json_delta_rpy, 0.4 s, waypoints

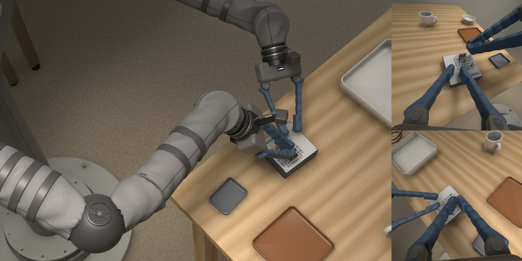R 717 -105 86, 64 7 -76, 11 -99 0, 3. L 730 -30 53, 24 -81 -54, -96 -28 0, 14. Camera 564 -750 1315, -4 49 -87, 100 4 -2

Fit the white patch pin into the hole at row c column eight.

{"right": {"position": {"x": 0.8, "y": -0.2, "z": -7.3}, "rotation": {"roll": -0.4, "pitch": -0.1, "yaw": 0.2}, "grip": 0.00}, "left": {"position": {"x": -2.3, "y": 2.2, "z": -15.8}, "rotation": {"roll": 1.0, "pitch": 0.6, "yaw": 0.2}}}
